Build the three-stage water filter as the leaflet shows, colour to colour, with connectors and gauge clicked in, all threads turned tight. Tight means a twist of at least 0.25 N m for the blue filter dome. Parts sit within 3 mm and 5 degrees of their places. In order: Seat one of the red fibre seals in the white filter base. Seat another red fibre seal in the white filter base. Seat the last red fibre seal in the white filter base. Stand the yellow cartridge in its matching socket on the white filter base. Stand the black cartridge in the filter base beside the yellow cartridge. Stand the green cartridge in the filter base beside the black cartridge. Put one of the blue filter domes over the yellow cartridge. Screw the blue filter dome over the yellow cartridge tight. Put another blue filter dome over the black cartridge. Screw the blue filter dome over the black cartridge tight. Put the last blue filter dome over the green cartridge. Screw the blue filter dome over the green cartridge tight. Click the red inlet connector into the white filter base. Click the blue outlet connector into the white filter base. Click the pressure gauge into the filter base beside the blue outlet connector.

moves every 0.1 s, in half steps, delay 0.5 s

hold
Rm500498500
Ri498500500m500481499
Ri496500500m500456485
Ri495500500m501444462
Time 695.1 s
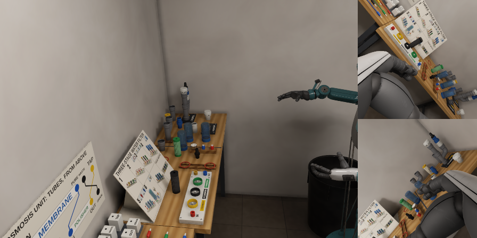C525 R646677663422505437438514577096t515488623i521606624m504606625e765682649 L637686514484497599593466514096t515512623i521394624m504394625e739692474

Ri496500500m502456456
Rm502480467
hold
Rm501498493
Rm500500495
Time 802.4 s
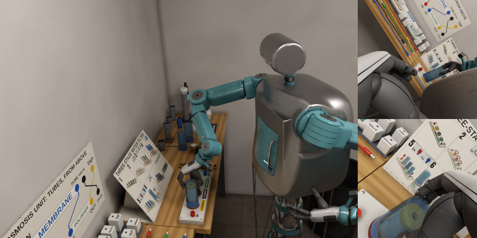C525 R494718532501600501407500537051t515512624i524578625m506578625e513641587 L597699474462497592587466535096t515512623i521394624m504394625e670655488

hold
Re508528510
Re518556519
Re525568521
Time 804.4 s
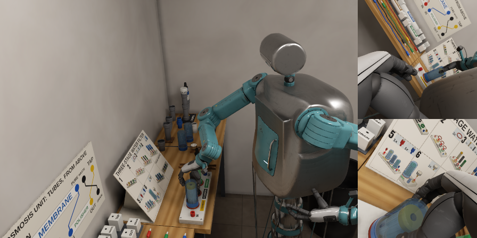C525 R494716532500600500405500533062t516507625i524584625m506584626e523662599 L597699474462497592587466535096t515512623i521394624m504394625e670655488

R500496500498404499500
R500498500498410499500
R498498499498420499500
R496498501498434499500
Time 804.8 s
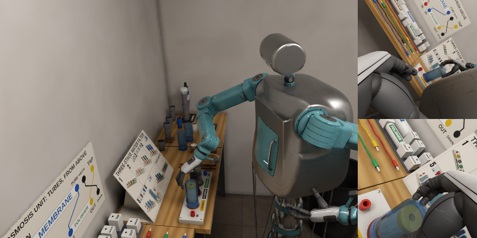C525 R494715532500600501409500460065t515507625i524587625m506587626e524652615 L597699474462497592587466535096t515512623i521394624m504394625e670655488

R496498501500440500500
R496500499500438500500
R499500498500430500500e500542479
R502500499500422500500e502558471
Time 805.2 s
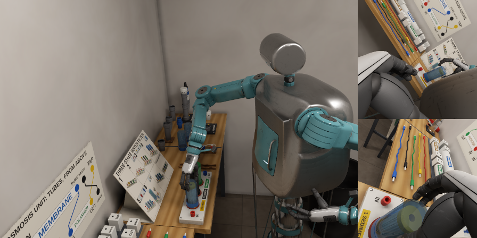C525 R495715532500600501456501410064t515507625i524587625m506587626e521640619 L597699474462497592587466535096t515512623i521394624m504394625e670655488

R504500501500414500500
R502500501500404500500
R501502498500398500500
R501504498500396500500e478500392
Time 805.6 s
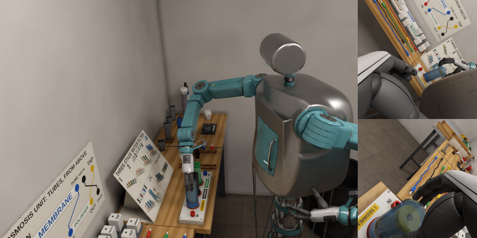C525 R494715532500600501500501400064t515507625i524587625m506587626e519640614 L597699474462497592587466535096t515512623i521394624m504394625e670655488

R500506500500394500500
R499504502501394502500
R499504502501396502500e498488394
R498504501503396503500
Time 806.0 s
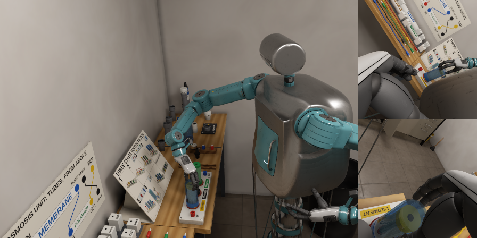C525 R494715532500600500560500420064t515507625i524587625m506587626e517647601 L597699474462497592587466535096t515512623i521394624m504394625e670655488

R498504501503402503500
R498504501501414502500
R498506501501442502500e503492466
R498510501501474502500
